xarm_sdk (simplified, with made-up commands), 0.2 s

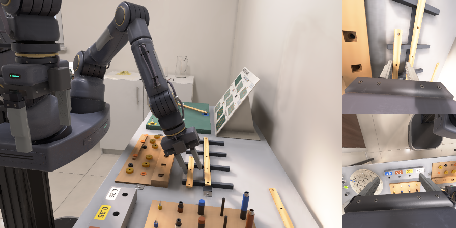R 268 -421 255, 0 0 -100, 0 100 0, 110. L 527 -107 28, 44 1 -90, 90 1 44, 37. Base. Camera 538 -801 430, -12 94 -31, 99 13 4
right.set_servo_cartesian([268.3, -421.4, 254.9, 179.9, -0.1, -180.0])
right.set_gripper_position(850)
left.set_servo_cartesian([526.9, -107.3, 27.9, 154.2, -0.3, 90.9])
left.set_gripper_position(283)
base.move(0.0, 0.0, 0.0)

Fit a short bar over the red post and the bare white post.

right.set_servo_cartesian([268.2, -421.4, 254.9, 180.0, -0.1, -180.0])
left.set_servo_cartesian([526.4, -107.4, 28.1, 155.4, -0.1, 90.9])
